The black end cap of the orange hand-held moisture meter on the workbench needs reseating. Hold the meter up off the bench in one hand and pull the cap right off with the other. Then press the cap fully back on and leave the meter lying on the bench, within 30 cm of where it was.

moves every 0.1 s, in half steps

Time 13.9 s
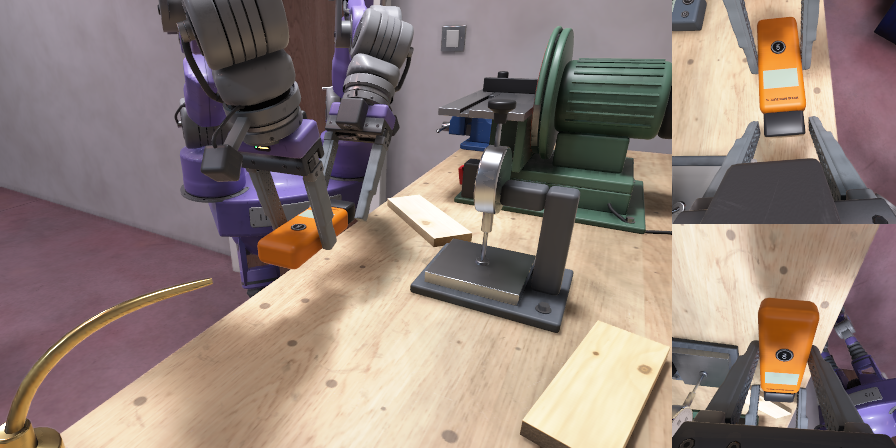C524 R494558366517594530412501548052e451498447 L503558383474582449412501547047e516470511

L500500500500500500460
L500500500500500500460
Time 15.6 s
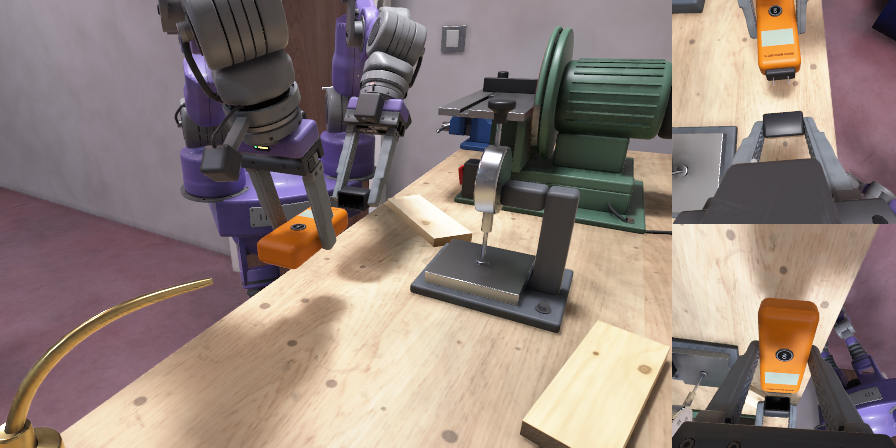C524 R494558366517594530412501548052e451498447 L509558396473582449412501547042e516467522

L504500508
hold
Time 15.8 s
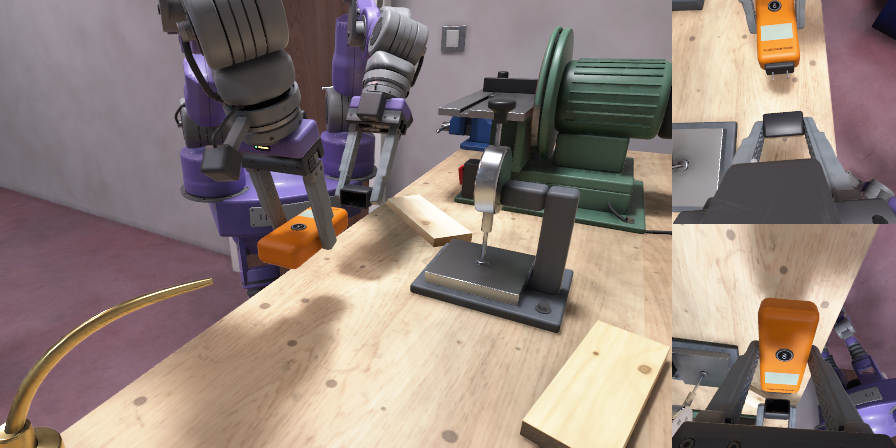C524 R494558366517594530412501548052e451498447 L510558397473582449412501547042e516467523

hold
L491498485505496497500
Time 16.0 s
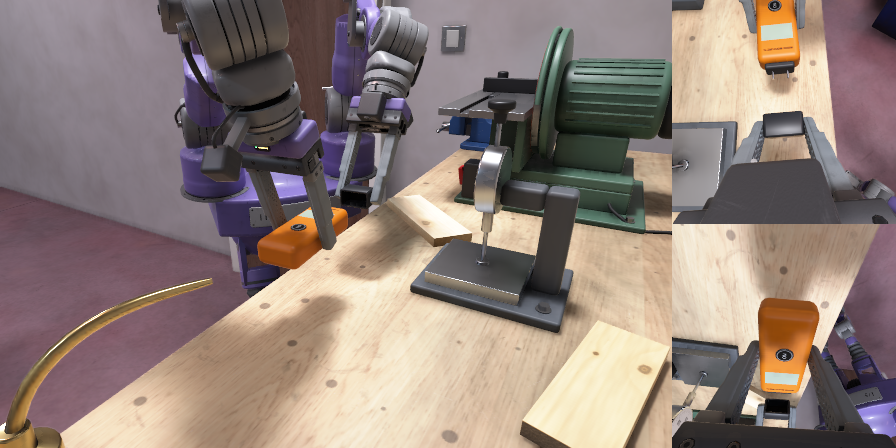C524 R494558366517594530412501548052e451498447 L510558397473582449412501547042e516467522

L481496470513492493500
L472496458519488489500
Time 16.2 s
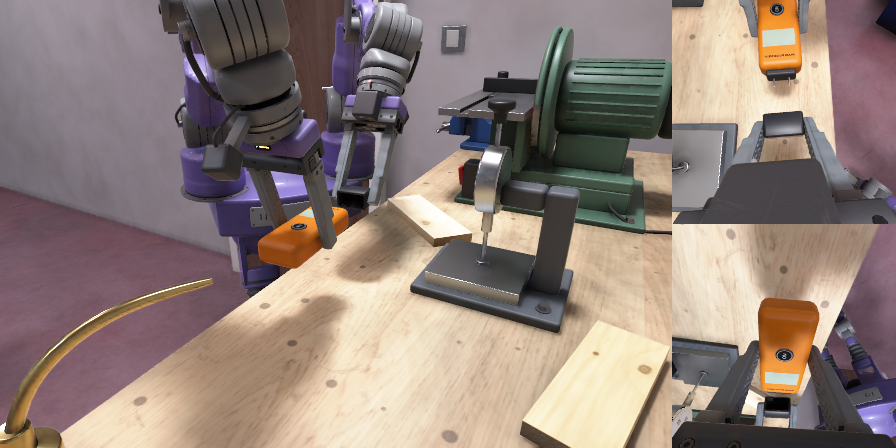C524 R494558367517594530412501548052e451498447 L508557394477585453411501545042e516468519

L471496456519486489500
L476498463513488493500
